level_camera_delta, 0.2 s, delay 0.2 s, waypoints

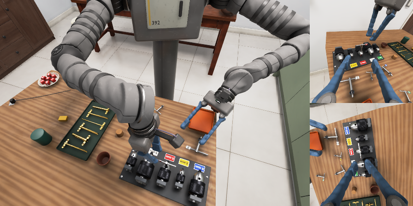R -21 508 180, 13 99 -8, -35 -3 -94, 24. L 120 526 260, -65 47 -60, -68 0 74, 70. Camera 667, -3 80 61, 100 4 0

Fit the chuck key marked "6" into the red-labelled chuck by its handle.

R492423505502501501540 L500499501500500500500
